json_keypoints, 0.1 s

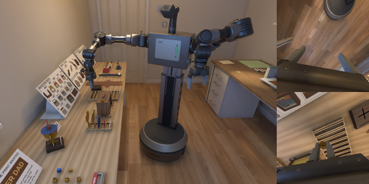R 484 -545 133, 0 0 -100, -95 -32 0, 20. L 484 321 339, 0 1 -100, -78 63 1, 110. Base. Camera 1495 436 793, -78 -41 -47, -46 89 1
{"right": {"points": [483.8, -545.1, 252.6, 503.3, -538.4, 132.7, 465.2, -551.5, 132.5]}, "left": {"points": [484.8, 320.1, 458.7, 433.8, 361.4, 339.1, 535.2, 280.0, 338.4]}, "base": [0.0, 0.0, 0.000]}

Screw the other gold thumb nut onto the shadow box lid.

{"right": {"points": [488.3, -518.8, 268.4, 500.1, -508.4, 148.5, 477.2, -528.6, 148.4]}, "left": {"points": [484.7, 320.0, 458.8, 433.8, 361.2, 339.1, 535.2, 279.8, 338.5]}, "base": [0.2, 0.0, 0.000]}
